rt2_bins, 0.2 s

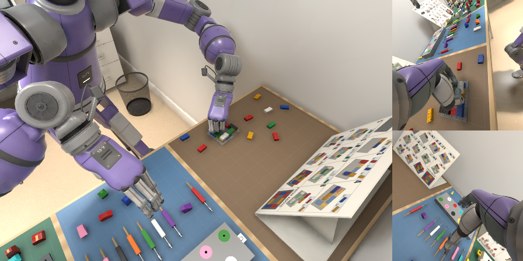R 419 -206 225, 0 0 -100, 100 0 0, 96, tips 15 -12 123, 21 106 124, 4 106 125, -13 107 122. L 401 184 27, 2 3 -100, -24 97 3, 4, tips 18 -33 106, 18 -61 107, 6 -43 74, -10 -40 66. Base. Camera 658 -331 655, -37 55 -75, 85 52 -4

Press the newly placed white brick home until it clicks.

0 128 128 128 128 128 128 0 128 128 128 128 128 128 128 128 128 128 128 128 127 125 128 124 130 59 248 128 127 127 129 130 128 128 128 128 128 128 127 128 128 128
